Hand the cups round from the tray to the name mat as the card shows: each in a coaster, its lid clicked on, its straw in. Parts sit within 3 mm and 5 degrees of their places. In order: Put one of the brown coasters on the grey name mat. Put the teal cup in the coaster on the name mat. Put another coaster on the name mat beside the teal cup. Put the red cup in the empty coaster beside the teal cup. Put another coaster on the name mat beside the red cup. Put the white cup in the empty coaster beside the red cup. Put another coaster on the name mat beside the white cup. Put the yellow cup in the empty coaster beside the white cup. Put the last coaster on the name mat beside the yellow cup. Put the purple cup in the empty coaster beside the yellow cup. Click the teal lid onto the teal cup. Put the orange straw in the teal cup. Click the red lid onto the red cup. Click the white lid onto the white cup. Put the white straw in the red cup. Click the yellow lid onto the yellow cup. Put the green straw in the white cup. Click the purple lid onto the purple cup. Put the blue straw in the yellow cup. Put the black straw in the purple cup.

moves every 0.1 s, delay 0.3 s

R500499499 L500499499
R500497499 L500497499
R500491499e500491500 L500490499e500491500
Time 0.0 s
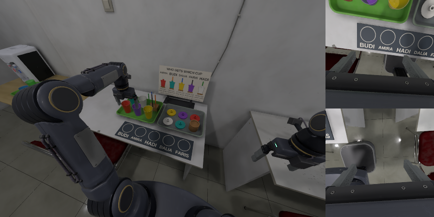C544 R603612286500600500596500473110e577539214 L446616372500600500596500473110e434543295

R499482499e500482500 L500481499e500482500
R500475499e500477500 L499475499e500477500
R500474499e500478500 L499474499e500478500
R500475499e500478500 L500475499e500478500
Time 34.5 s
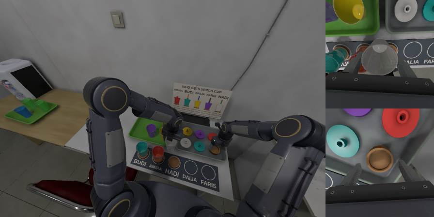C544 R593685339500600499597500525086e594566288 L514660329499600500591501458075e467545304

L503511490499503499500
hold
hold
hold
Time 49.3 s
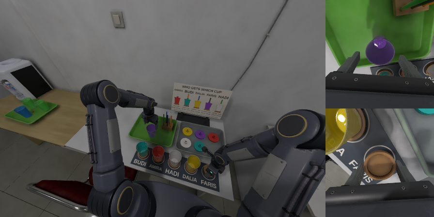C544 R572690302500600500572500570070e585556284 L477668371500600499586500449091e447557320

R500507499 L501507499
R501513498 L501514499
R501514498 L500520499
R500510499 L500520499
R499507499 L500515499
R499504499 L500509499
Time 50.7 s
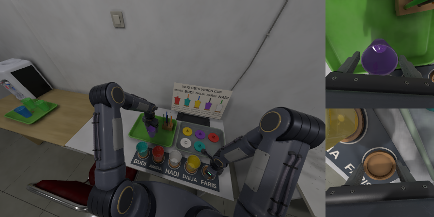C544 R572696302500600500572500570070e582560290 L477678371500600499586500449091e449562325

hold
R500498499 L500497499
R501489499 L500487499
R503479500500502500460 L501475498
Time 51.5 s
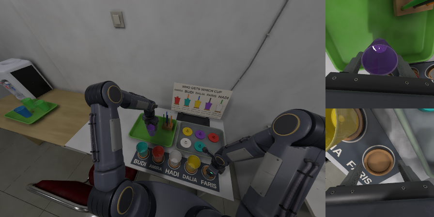C544 R576687303500600500577500564074e588556281 L479668371500600500586500449075e449558321

R542471508500517500500 L548482475500502500500
R544472509500517500500 L550484474500503500500
R545475509500516500500 L550487473
R545477509500516500500 L549489473500502500500
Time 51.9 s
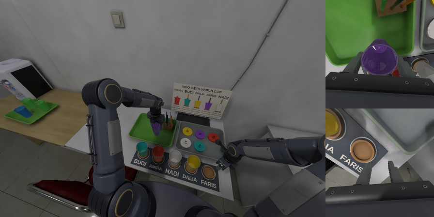C544 R592674306500600500590500544038e595550264 L496659362500600500585500447075e454552316

R546477509500517500500 L551490472500502500500
R545479509500517499500 L549492472500503500500
R545481510500517499500 L550493470
R542486509500515500500 L549494471500502499500
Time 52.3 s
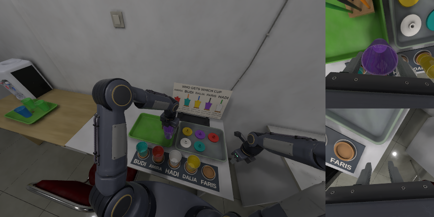C544 R612664311499600500598501521038e598549258 L517655351499600500583500444075e464551313

R533494506500511500500 L548496470500502499500
R522501504500508499500 L549497469500503499500
R510502502 L549499467
L546501467500502500500
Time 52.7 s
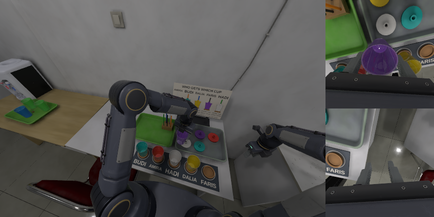C544 R626660314499600500600501503038e601552258 L535653341500600500581500442075e477551310

R499499499 L545504465500502500500
L544507464500503499500e534514492
L540512463
R498499500500501500500 L536517462500502499500
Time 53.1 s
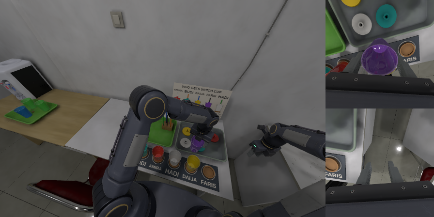C544 R629661315500600500600500499038e601553260 L556654327499600500579500439075e492555306

L527524462500502500500
L518530462500503500500
R499499499 L506529471
L498522481
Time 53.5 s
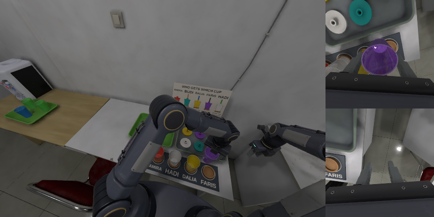C544 R629661315500600500600500498038e601553260 L572663309499600500577500436075e505561301

L496511492
L497503497
hold
L499499499
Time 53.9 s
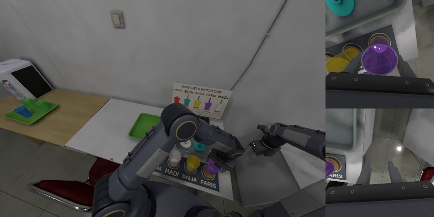C544 R629660315500600500600500499038e601553260 L572671302500600500576500435075e510564298

hold
hold
hold
R498498499 L498499500
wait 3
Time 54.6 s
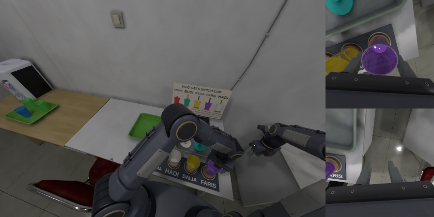C544 R629660315500600500600500498038e601553260 L572671302500600500576500435075e510564298

L498504499
L497509498
L498511498
L499510499
L499507499
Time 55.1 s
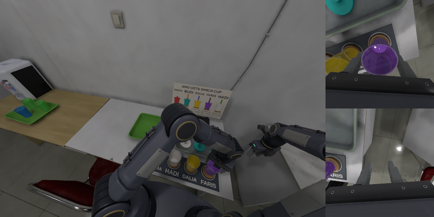C544 R629660315500600500600500499038e601553260 L572672302500600500576500435075e511564298

L499504500500500500513
hold
hold
hold
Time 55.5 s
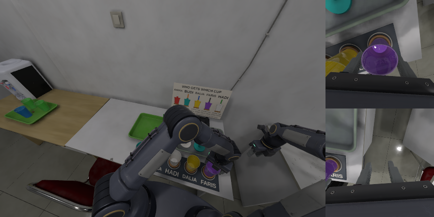C544 R629660315500600500600500499038e601553260 L572676302500600500576500435075e512566299

hold
hold
L499497499
L499487499
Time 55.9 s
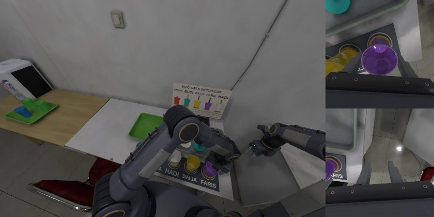C544 R629660315500600500600500499038e601553260 L572676302499600500576500435088e512566299

L498475499500500500460
L497468502500500500460
R497499500 L493467507500499500460
R490501504 L485473521500496500500
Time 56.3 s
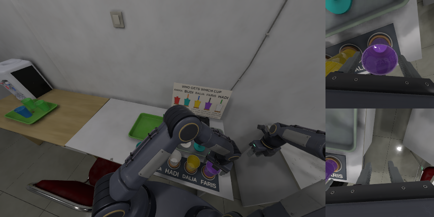C544 R629660315500600500600500499038e601553260 L572673302500600500576500435088e510564298

R480503509 L475478534500494500500
R469508516 L469484543500493500460
R461512519 L468487544500493500460
R457515521 L467489546500493500470
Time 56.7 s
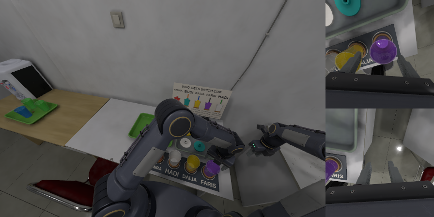C544 R626661316500600499600500498038e600553261 L567661308500600500578500438070e501557301

R456516521 L466491545500493500500
R456517522 L466491546500493500500
R455518522 L466492546500493500500
R455518522 L466493547501493500500
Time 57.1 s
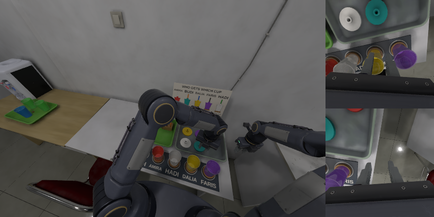C544 R611666324500600499600500499038e597554270 L555656327500600500584500446018e490555307

R456518521 L467494546501493500500
R456518521 L467494546500493500500
R457518521 L467494545500493500500
R459517521 L467495546500493501500e483510518
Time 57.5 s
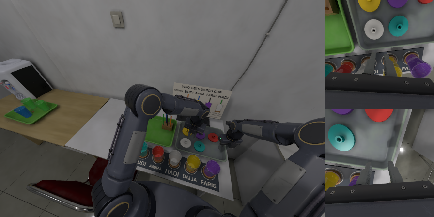C544 R592674333500600499600500498038e591558282 L541653347500600500589500455018e481555313

R462516518 L467495546501493500500
R470512514 L468496544501494500500
R478509510 L470496542500494500500
R489504505 L477497533500495500500
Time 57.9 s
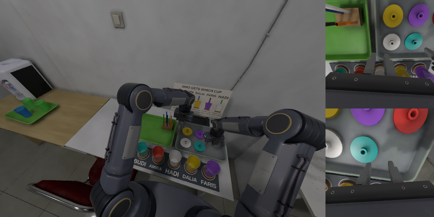C544 R575682342500600499600500499038e582564294 L527651366500600499593500465018e474558320

L483498523501496500500
L491498511
L497499503
hold
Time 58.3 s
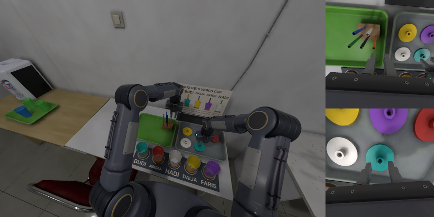C544 R567686346500600499600500498038e579566297 L516650382500600499596499472018e471563324

hold
hold
hold
hold
L501499499
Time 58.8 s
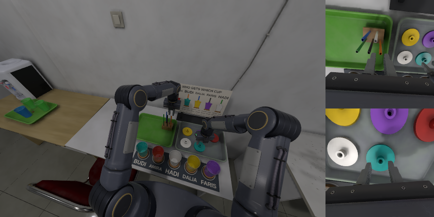C544 R567686346500600499600500499038e579566297 L515650384500600500596500473018e470563325

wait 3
R501507499 L500506499
R502514499 L500514498
R502518499 L500519499
R501516499 L500518499
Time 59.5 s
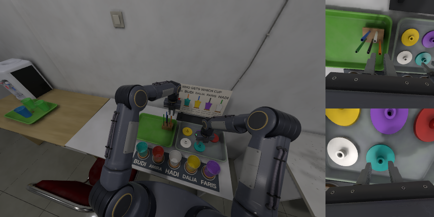C544 R568687346500600500600500499038e579567298 L515650384500600500596500473018e471563325

R500513499 L499514499
R500508499 L499509499
R500503499 L499503499500500500500
hold
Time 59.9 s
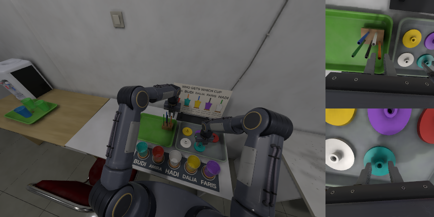C544 R568693345500600499600500499038e579571301 L515657384500600500596500473018e472566327

R499500499501500500475 L500499499500500500482
hold
hold
hold
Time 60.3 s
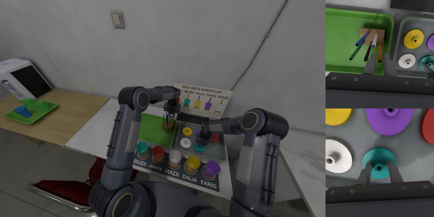C544 R568695346500600500600500498038e579572301 L515659384500600500596500473018e472566327

hold
hold
R500497499 L499498499
R500486499500500500492 L499488499
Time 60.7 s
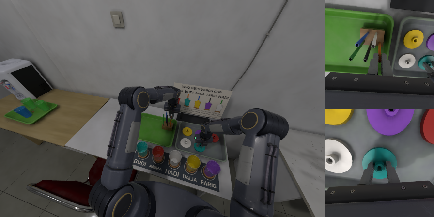C544 R568695345500600500600500498020e578572301 L515659384500600500596500473007e472567327

R498474499 L500477499
R491462499500499500500e501480484 L500467498
R482458498500498500500 L499465495
R467461496499497500500 L495468485
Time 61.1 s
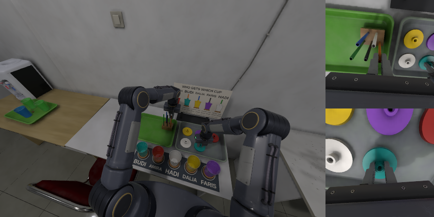C544 R568691345500600500600500498020e579568298 L515656384500600500596500473007e471565326

R454471494499498500500 L487476474
R446478494500497500500 L473481471
R444482494500497500500 L460482475
R444486494500498500500 L452484482
